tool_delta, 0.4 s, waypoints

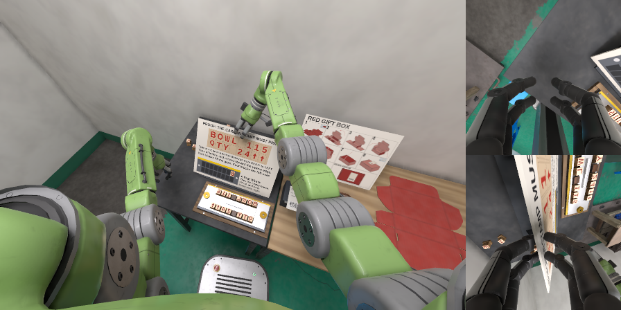R 33 590 530, -40 91 -11, -41 -29 -86, 1, tips 18 -9 146, 18 8 146, -18 8 146, -18 -9 147. L -325 716 383, 1 100 -1, 94 0 34, 23, tips 18 20 147, 18 -20 147, -18 -20 147, -18 20 147. Base. Head 8 55. Camera 1670, 0 82 57, 100 0 0

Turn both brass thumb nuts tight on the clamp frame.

R500501501500500500514t500491499i500509500m500509500r500491499 L500500500500500500499t500500500i500500500m500500500r500501500 B500500500
